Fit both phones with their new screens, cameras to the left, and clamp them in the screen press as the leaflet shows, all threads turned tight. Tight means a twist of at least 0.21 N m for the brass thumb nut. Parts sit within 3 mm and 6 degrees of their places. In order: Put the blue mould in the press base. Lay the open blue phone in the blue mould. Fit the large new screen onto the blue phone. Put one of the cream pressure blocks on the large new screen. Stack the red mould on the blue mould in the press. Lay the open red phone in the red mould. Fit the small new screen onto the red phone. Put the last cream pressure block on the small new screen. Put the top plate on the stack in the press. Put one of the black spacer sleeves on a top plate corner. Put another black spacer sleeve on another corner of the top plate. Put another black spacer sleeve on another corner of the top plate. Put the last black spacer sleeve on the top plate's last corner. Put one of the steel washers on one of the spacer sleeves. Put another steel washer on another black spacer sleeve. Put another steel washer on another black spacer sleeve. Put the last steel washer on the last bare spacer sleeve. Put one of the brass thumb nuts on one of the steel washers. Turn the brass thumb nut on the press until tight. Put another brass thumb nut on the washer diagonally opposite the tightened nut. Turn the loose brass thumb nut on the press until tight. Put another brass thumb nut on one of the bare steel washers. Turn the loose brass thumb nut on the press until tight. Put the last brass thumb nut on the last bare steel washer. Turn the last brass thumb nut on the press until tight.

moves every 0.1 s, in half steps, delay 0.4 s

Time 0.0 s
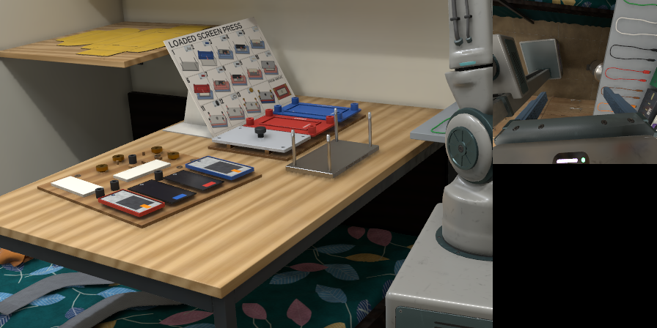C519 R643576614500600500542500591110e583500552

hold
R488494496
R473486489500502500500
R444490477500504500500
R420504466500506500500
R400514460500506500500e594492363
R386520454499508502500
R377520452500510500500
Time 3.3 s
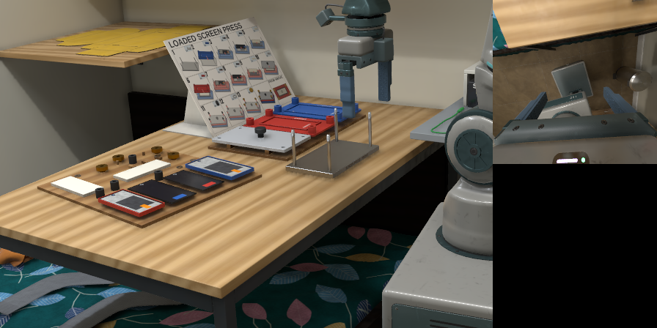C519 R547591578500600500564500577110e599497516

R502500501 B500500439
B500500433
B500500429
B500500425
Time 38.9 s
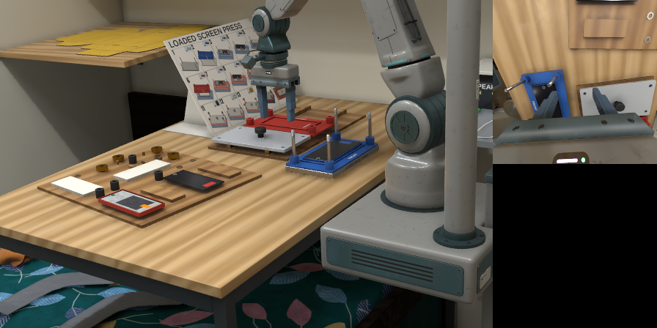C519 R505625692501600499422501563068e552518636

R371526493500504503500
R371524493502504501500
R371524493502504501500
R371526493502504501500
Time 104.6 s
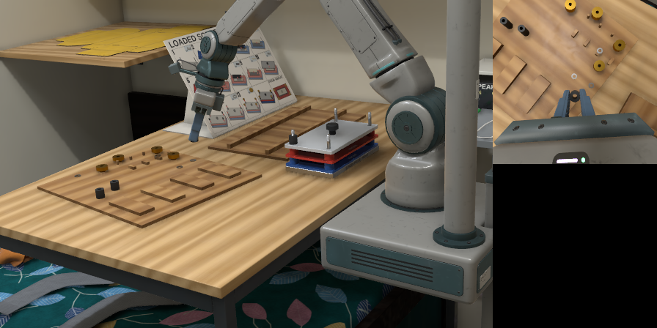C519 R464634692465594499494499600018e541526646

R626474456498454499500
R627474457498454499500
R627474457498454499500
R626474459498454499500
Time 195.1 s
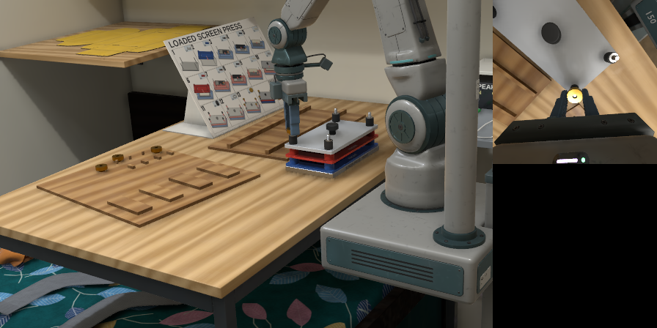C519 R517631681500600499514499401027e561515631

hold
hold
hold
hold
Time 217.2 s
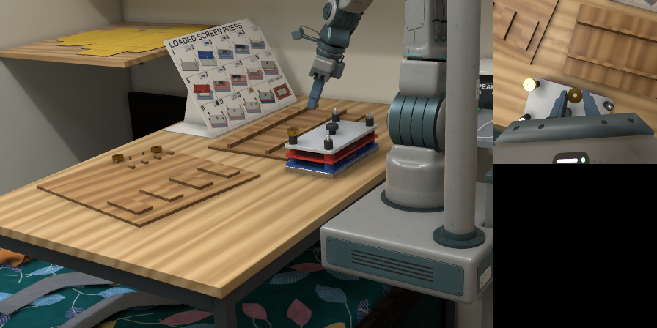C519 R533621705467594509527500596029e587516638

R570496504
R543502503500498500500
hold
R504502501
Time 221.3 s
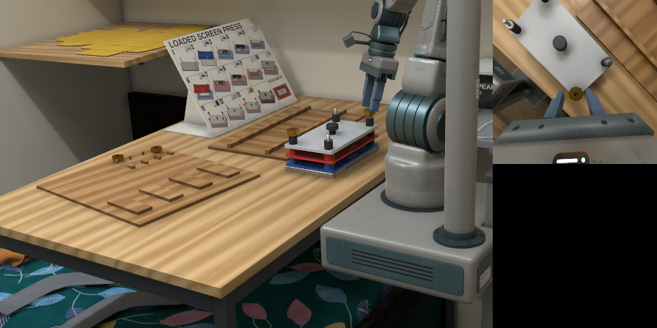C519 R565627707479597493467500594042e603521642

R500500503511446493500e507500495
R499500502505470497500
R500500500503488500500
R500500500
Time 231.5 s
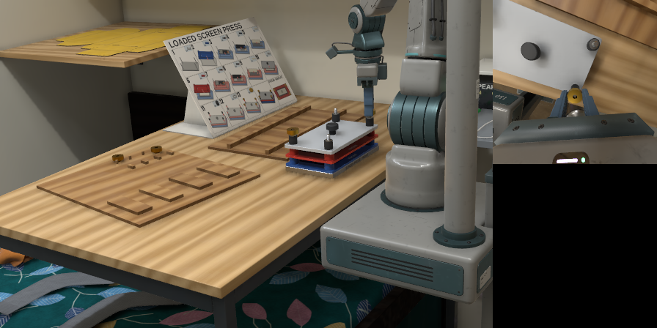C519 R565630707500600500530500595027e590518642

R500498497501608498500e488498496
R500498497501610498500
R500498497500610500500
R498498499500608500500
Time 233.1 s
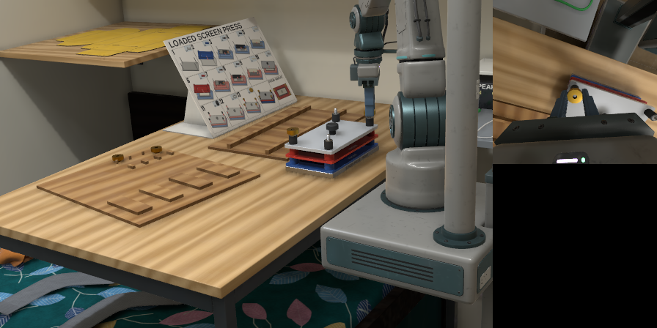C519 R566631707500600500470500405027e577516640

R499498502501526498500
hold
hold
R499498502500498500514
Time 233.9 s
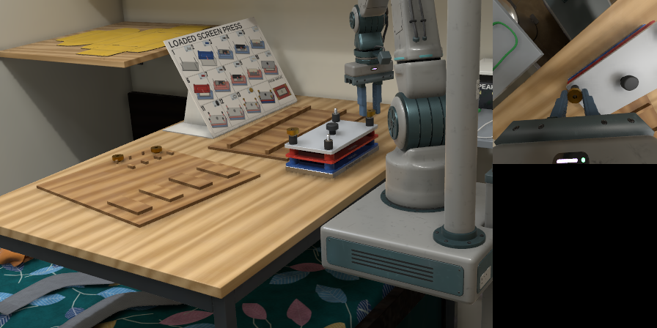C519 R565631707500600500407500463027e574516640

R500500500500456500500
R500500500500418500500
R500500500500396500500e514500501
R500500500500392500500
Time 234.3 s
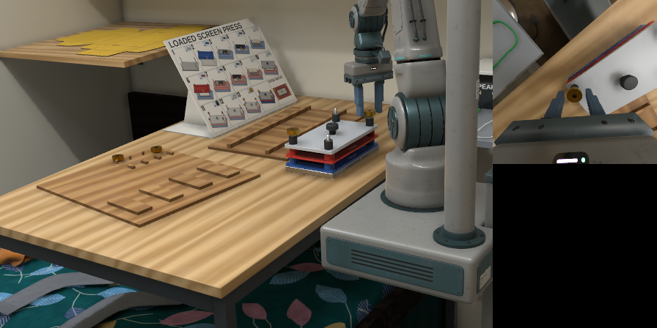C519 R565630707500600500407500462041e574516640

R500500500500392500500
R500500500500390500500
R500500500499390502500
R500500500499392502500
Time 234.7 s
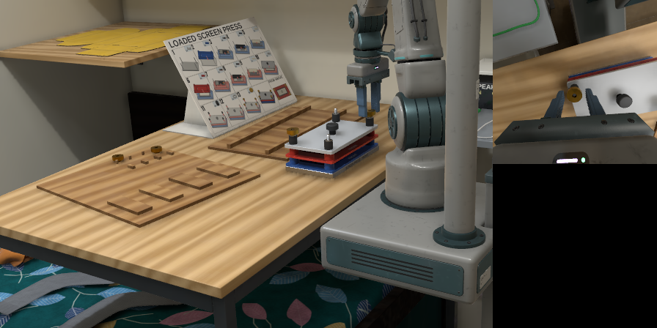C519 R565630707500600500444500417041e576516640

R500500500500392500500e518502504
R500500500500392500500
R501500498500392500500
R498500499498390499500
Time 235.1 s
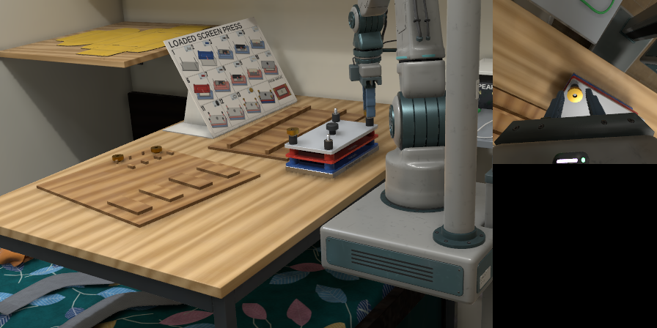C519 R565630707500600500519500402041e578516640

R498500499498390499500
R500500500500392500500
R502500501499392502500e519502505
R500500500500392500500
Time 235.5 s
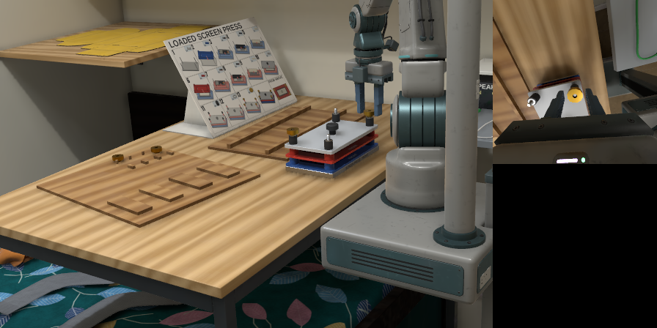C519 R565630707500600500577500436041e581516640

R500500500500392500500
R498500499500390500500
R500500500498390499500e523506506
R502502501498392499500
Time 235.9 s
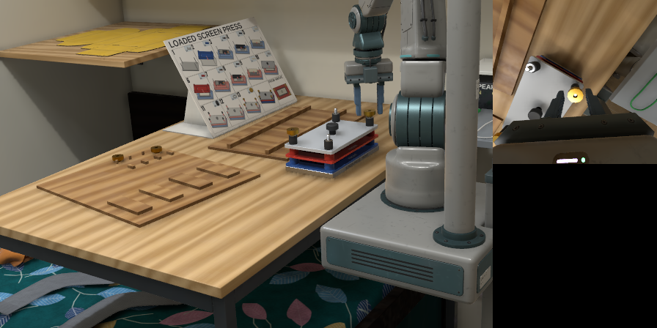C519 R565630707500600500600500509041e583516641

R502500501500392500500
R498500499500392500500
R498500499498392499500
R500500500498392499500e531508509
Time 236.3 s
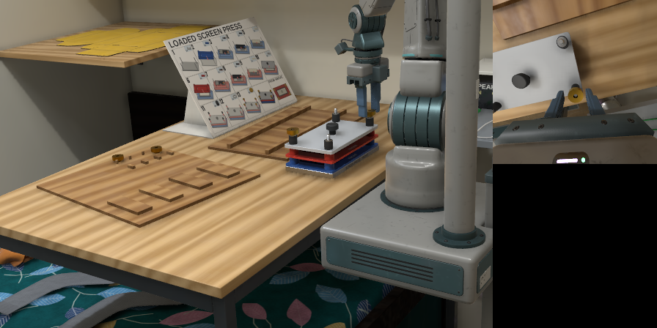C519 R565630707500600500563500577041e587517641

R502500501499392502500
R503500500499392502500
R500500500500390500500
R498500499500398500500
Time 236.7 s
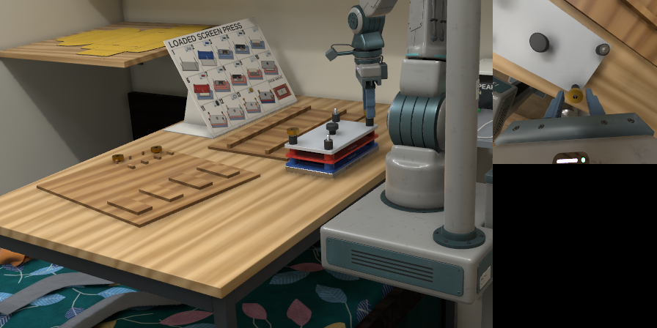C519 R565631707500600500491500600041e591518642

R500500500500436500500e529512508
R500500500500476500500
R500500500500496500500
R498500499500500500460
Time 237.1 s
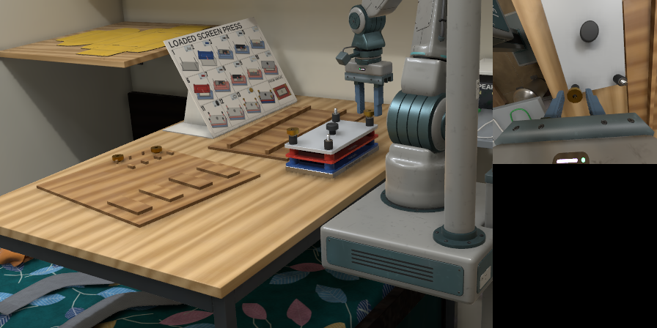C519 R565630707500600500423500564041e599520644

hold
hold
hold
R499500502500508500500
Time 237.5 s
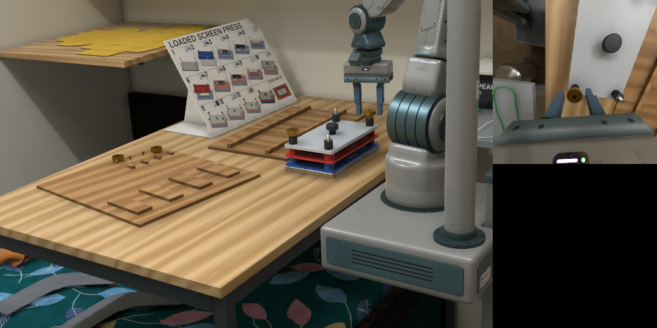C519 R565630707500600500408500539041e603522645

R500500500500544500500
R500500500500584500500
R500500500500604500500
R500500500500608500500
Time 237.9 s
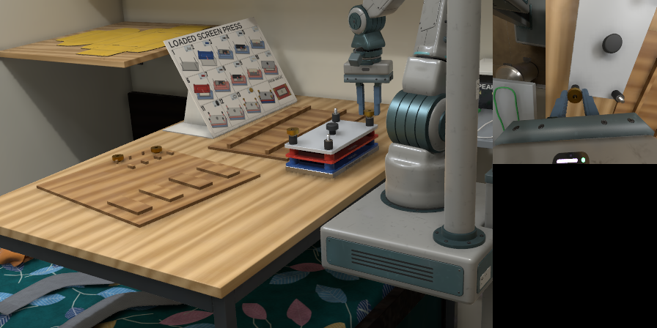C519 R565630707500600500408500539027e602521645

R500500500500608500500
R500500500503608500500
R500500500501608498500
R500500500501608498500
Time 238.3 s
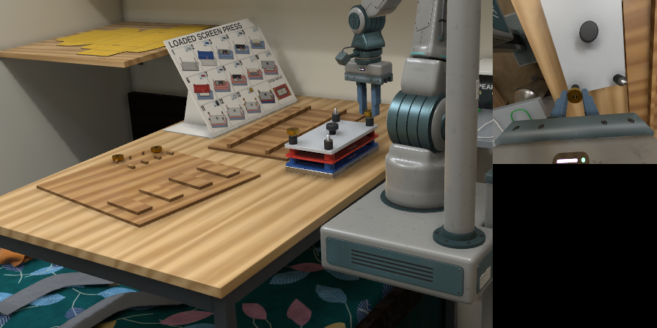C519 R565631707500600500438500578027e597520644

R500500500500610500500e482496496
R500500500500610500500
R498500499501608498500
R500500497501608498500
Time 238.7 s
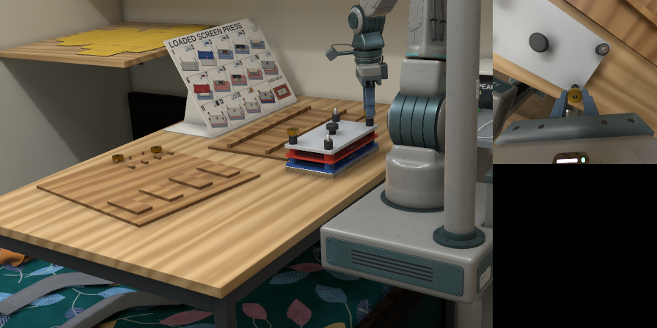C519 R565631707500600500511500599027e590518642

R500500497501608498500
R500500497501608498500
R500500497501610498500
R498500499501610498500e491498498
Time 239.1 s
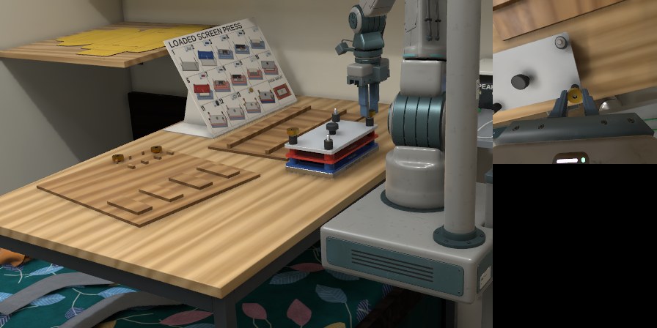C519 R565631707500600500578500563027e586517642

R498500499500608500500
R498500499500608500500
R498500499500608500500
R498500499500608500500
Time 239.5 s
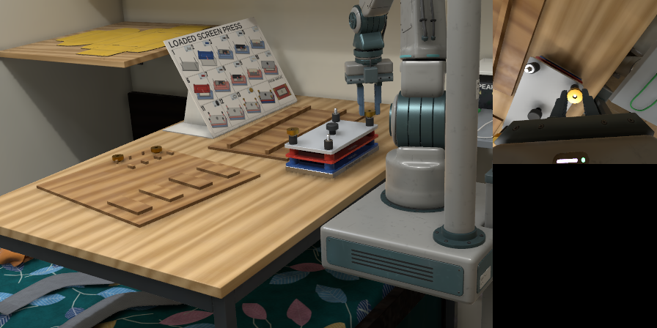C519 R565631707500600500599500489027e582516641

R498500499500608500500
R498500499501610498500
R497498500501610498500
R497498500500608500500
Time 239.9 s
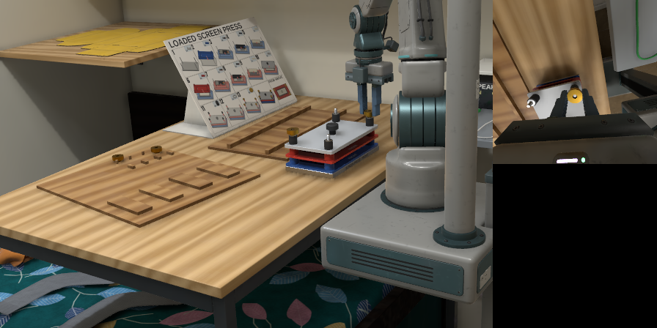C519 R565631707500600500563500422027e580516641

R497498500502608501500e496500499
R497498500502608501500
R497498500501610498500
R499498502501602498500
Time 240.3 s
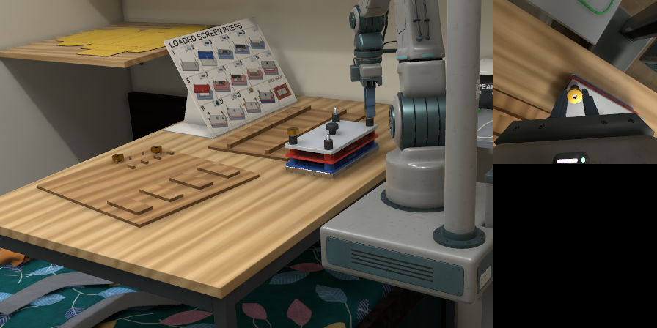C519 R566631707500600500489500401027e577516640

R499498502503566500500
hold
hold
R499498502500500500500
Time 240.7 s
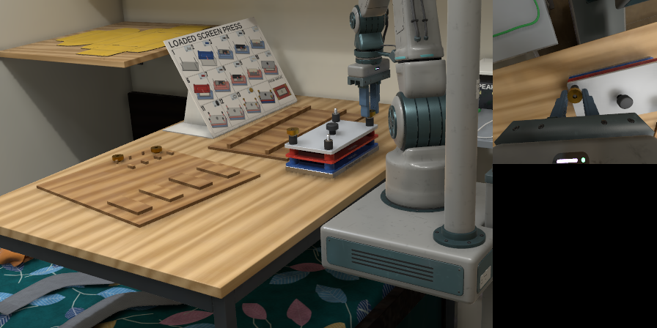C519 R566631707500600499416500445027e575516640

hold
hold
R499498502500498500514
hold
hold
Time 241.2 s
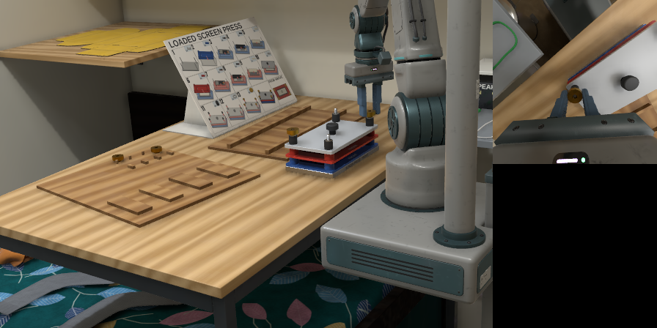C519 R565631707500600500407500463027e574516640

hold
R500500500500492500500
R500500500500456500500
R500500500500418500500
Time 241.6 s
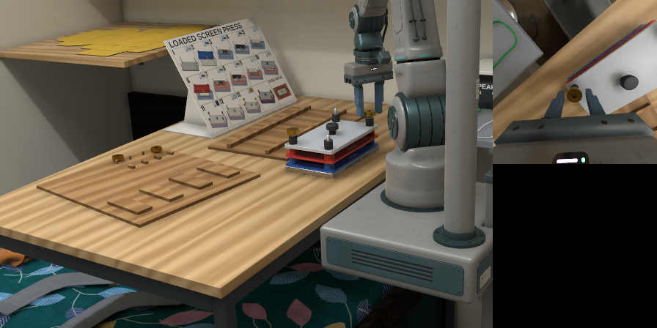C519 R565631707500600500407500463041e574516640

R500500500500396500500
R500500500500392500500
R500500500500390500500e518500504
R500500500500390500500
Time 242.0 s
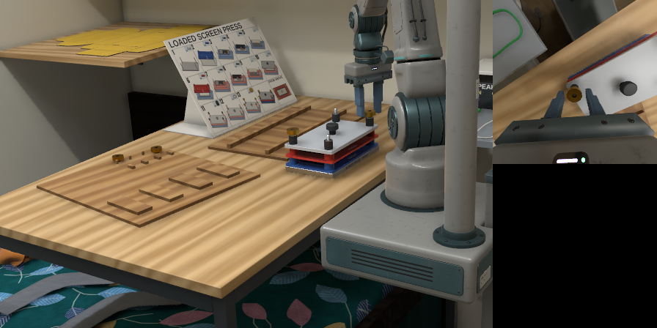C519 R565631707500600500422500437041e575516640

R501502498499392502500
R498502499497392500500
R500500500498392499500
R500500500500390500500
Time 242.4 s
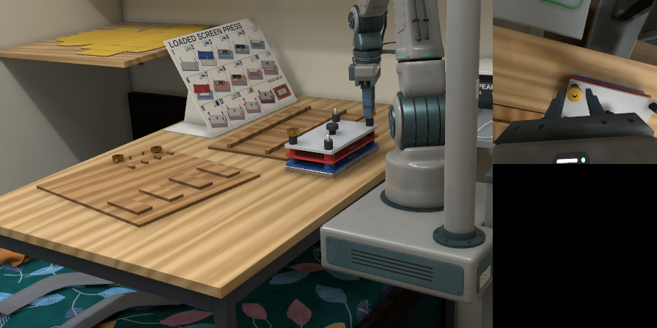C519 R565631707500600501490501401041e578516640

R500500500500390500500
R500500500500392500500e519502502
R500500500499392502500
R501500498499392502500
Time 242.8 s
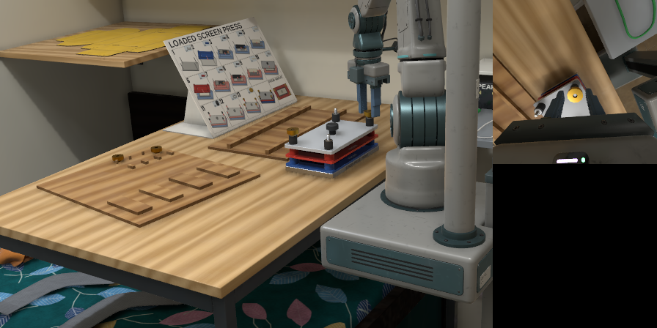C519 R565631707500600500555500416041e579516641

R500500500500392500500
R500500500500392500500
R500500500498390499500
R500500500498390499500e520504503
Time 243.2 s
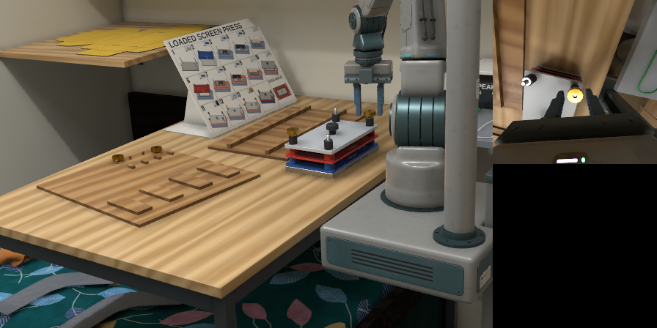C519 R565631707500600500598500480041e582516641

R500500500500392500500
R500500500500392500500
R500500500500392500500
R500500500500392500500e526506505
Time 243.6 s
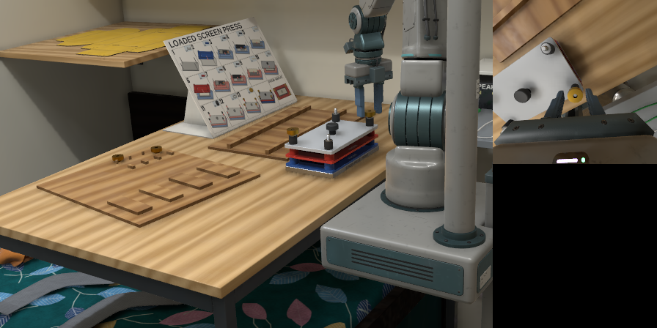C519 R565631707500600500583500555041e585517641

R501500498499392502500
R500500500498392499500
R499500502498390499500
R500500500500390500500e535510510
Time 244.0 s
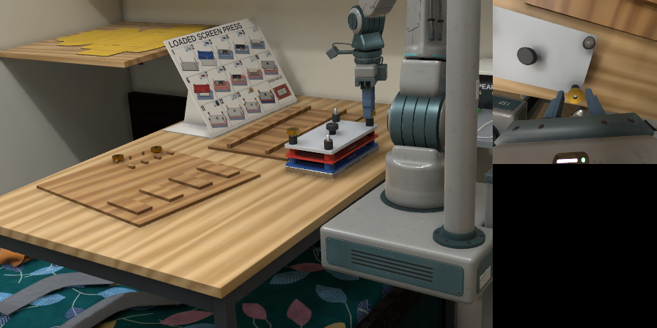C519 R565631707500600500520500598041e589517642

R503500500499392502500
R501500498499400502500
R497500500500436500500
R498500499500474500500
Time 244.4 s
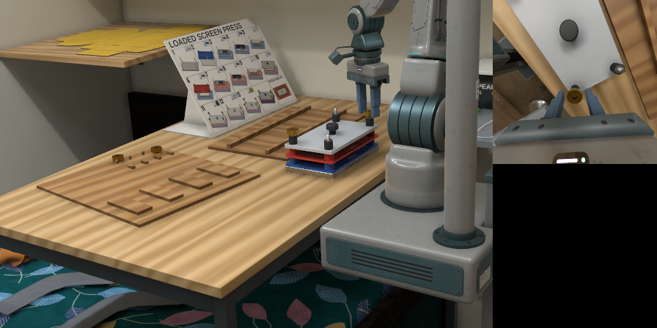C519 R565631707500600500444500583041e595519644

R500500500
R500500500500502500460
hold
hold
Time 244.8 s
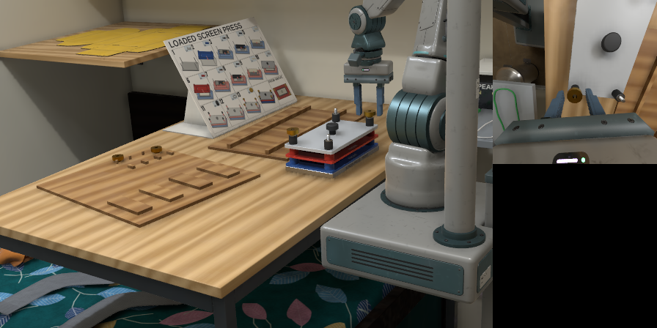C519 R565631707500600500408500539041e602521645

R498500499500500500500
R498500499500506500500
R498500499500544500500
R498500499500584500500
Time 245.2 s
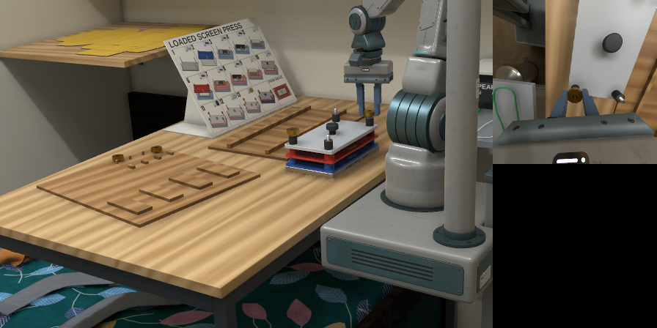C519 R565631707500600500408500539027e602521645

R498500499500604500500
R498500499500608500500
R498500499503610500500e472492491
R498500499503610500500
R498500499500610500500
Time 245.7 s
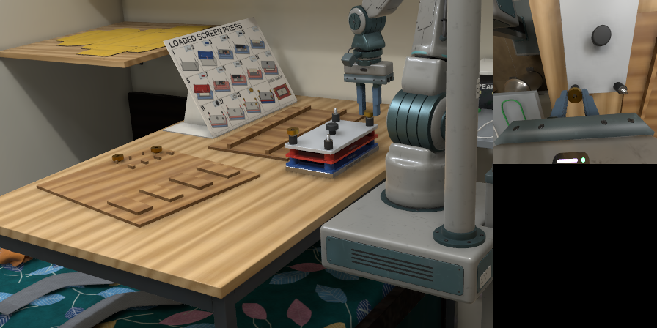C519 R565631707500600500423500564027e598520644

R498500499500610500500
R498500499500610500500
R498500499502610501500
R498500499503610500500
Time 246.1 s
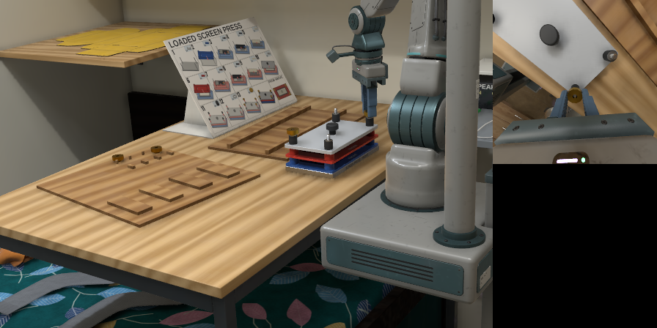C519 R565631707500600500491500600027e592518643

R498500499501610498500
R498500499500610500500
R498498499500608500500e490498497
R498498499500608500500
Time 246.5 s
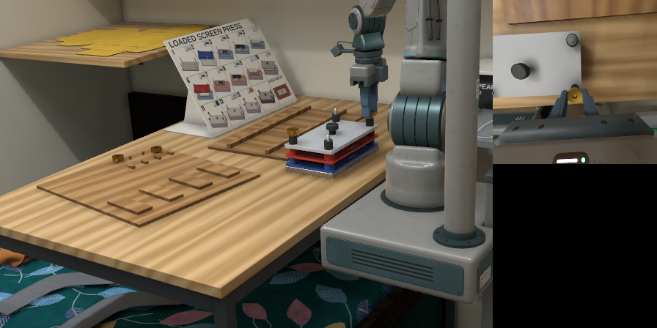C519 R565631707500600500571500570027e586517642

R498498499500610500500
R498498499501610498500
R498498499501610498500
R498498499500610500500
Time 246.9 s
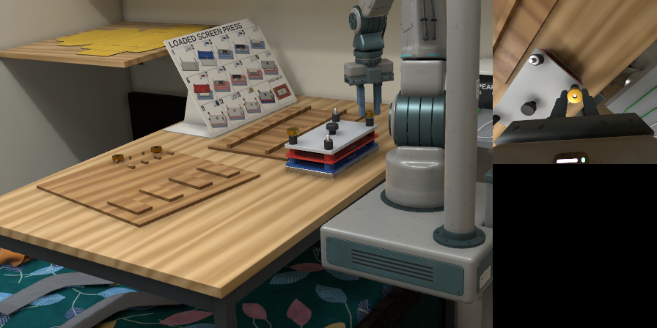C519 R565631707500600500600500509027e583517641

R498498499500610500500
R498498499500608500500
R498498499500608500500e494500498
R498498499501610498500
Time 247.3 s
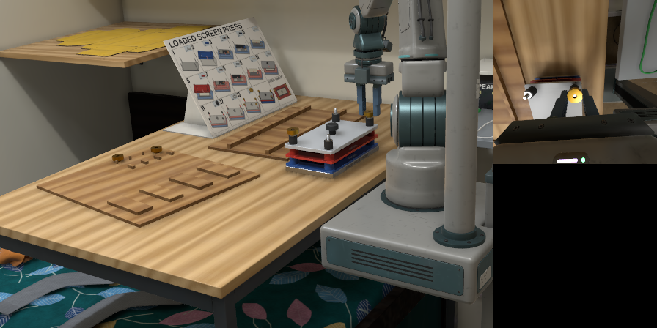C519 R565631707500600500577500436027e580516641

R498498499501610498500
R497498500501610498500
R497498500500608500500
R499498502502608501500
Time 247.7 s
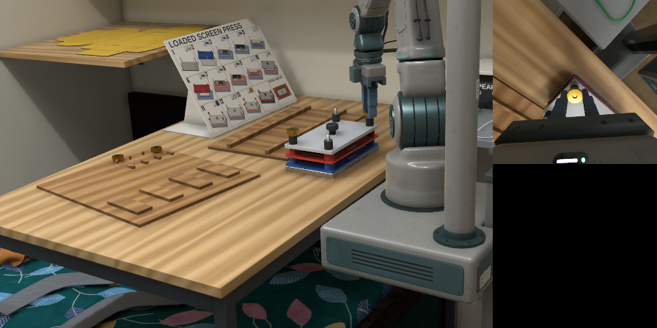C519 R565631707500600500499500400027e577516640

R499498502503602500500
R499498502501566498500
hold
R499498502500504500500
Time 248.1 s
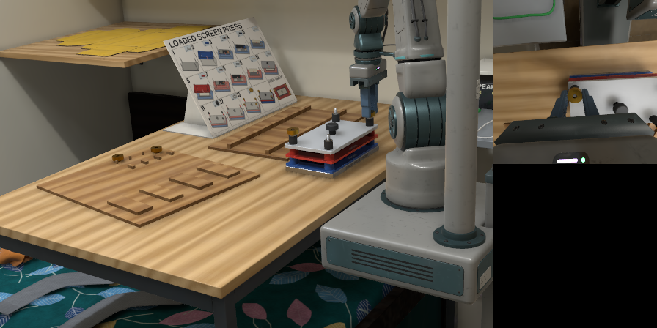C519 R565631707500600499436500423027e575516640

hold
hold
R499498502500498500514
hold
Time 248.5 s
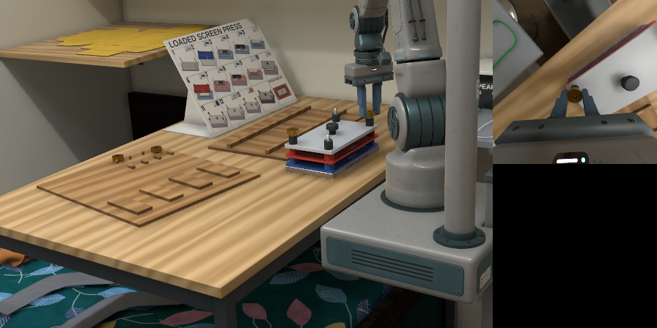C519 R565631707500600500407500463027e574516640

hold
hold
R501500498500492500500
R501500498500456500500
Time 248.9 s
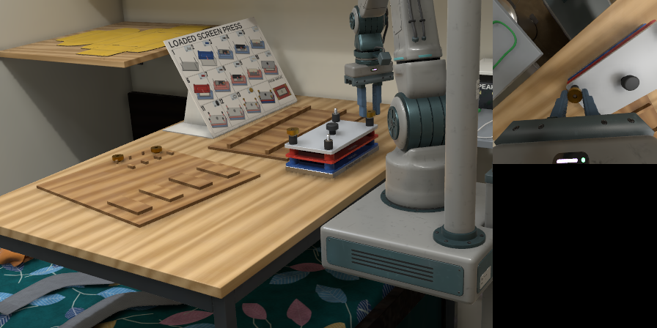C519 R565631707500600500407500463027e574516640

R500500500500418500500e514500501
R500500500500396500500
R502500501500392500500
R500500500500390500500
